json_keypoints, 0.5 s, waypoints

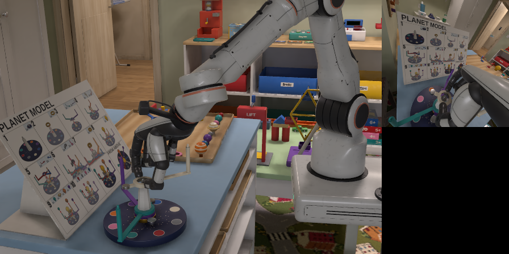R 541 357 107, 20 16 -97, 60 -80 0, 22, tips 24 36 155, 24 95 157, 9 64 89, -14 61 80, -31 59 72. Base. Camera 268 1311 590, 16 -93 -33, -99 -16 -2
{"arm": {"points": [516.8, 337.7, 223.1, 528.5, 373.5, 107.2, 554.0, 339.7, 107.1], "thumb": [24.4, 35.8, 154.9], "index": [24.2, 94.6, 157.3], "middle": [9.1, 64.2, 88.6], "ring": [-14.2, 61.2, 79.6], "little": [-31.1, 59.3, 72.3]}, "base": [0.0, 0.0, 0.000]}

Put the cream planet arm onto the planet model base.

{"arm": {"points": [516.6, 337.5, 170.3, 533.2, 367.4, 54.5, 549.4, 345.8, 54.4], "thumb": [25.5, 45.8, 151.3], "index": [25.7, 84.9, 153.5], "middle": [9.2, 63.3, 89.2], "ring": [-14.4, 61.6, 79.3], "little": [-30.3, 58.9, 72.3]}}
